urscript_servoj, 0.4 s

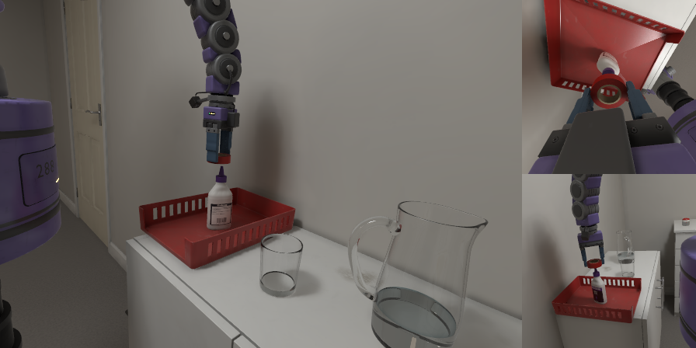R joints -12 14 -3 26 8 11 44, 509 121 1006, 0 0 -100, -57 -82 0, 61. Torso joints 213. Camera 400 -610 1134, 29 93 -23, 96 -28 8
servoj([-0.2054, 0.2526, -0.0548, 0.4490, 0.1455, 0.1969, 0.7680])
rq_move(90)
set_torso([0.213])

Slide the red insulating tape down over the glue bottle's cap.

servoj([-0.1936, 0.2600, -0.0528, 0.4453, 0.1392, 0.1941, 0.7599])
rq_move(100)
